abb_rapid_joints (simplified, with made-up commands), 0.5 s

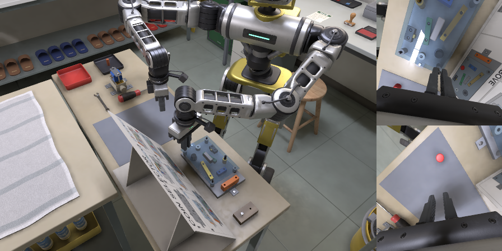R joints 101 63 -105 121 -88 83 -72, 372 -251 96, 0 0 -100, 78 63 0, 18. L joints 73 -10 -72 58 -115 98 140, 476 -93 66, 0 0 -100, 97 -23 0, 7. Torso joints 365. Base. Camera 1008 202 803, -61 -33 -73, -47 88 0
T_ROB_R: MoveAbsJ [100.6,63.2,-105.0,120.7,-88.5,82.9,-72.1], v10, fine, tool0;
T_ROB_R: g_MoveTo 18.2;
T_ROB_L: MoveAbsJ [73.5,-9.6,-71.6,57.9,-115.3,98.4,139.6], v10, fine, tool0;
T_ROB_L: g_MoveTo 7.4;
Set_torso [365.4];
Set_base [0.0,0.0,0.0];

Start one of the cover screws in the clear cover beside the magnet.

T_ROB_L: MoveAbsJ [73.1,-9.8,-71.9,57.7,-115.5,97.9,139.6], v10, fine, tool0;
T_ROB_L: g_MoveTo 0.0;
Set_base [-0.1,0.1,0.0];
